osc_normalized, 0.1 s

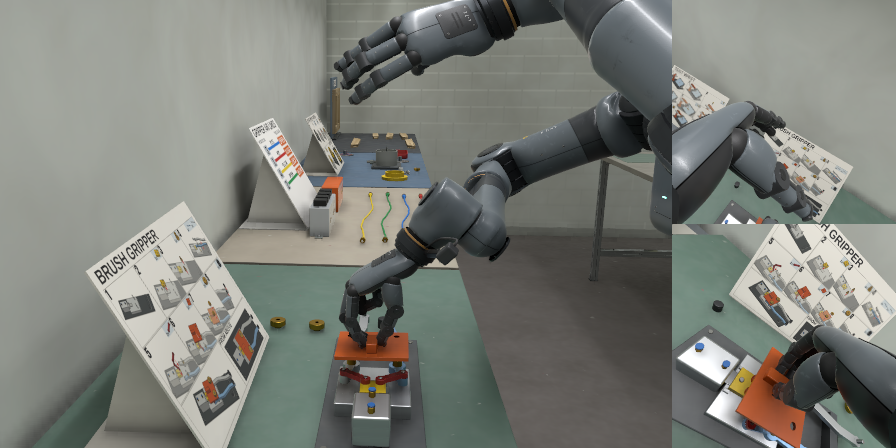R 545 -67 110, -1 -1 -100, 100 -8 -1, 10, tips 16 35 123, 25 61 124, 6 61 124, -14 43 56. L 540 2 500, 49 -68 -55, -80 -60 4, 96, tips 17 13 122, 29 -106 123, 6 -107 125, -18 -107 121. Base. Camera 599 853 505, 0 -97 -23, -100 0 0

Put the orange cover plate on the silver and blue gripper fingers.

[-0.002, -0.005, -0.006, 0.000, 0.001, 0.013, 1.00, 0.000, 0.000, 0.000, 0.000, 0.000, 0.000, 0.000, 0.000, 0.000, 0.000, 0.000, 0.000, 0.000, 0.000, 0.000, 0.000, 0.000, 0.000, -1.00, 0.000, 0.000, 0.000, 0.000, 0.000, 0.000, 0.000, 0.000, 0.000, 0.000, 0.000, 0.000, 0.000, 0.000, 0.000]
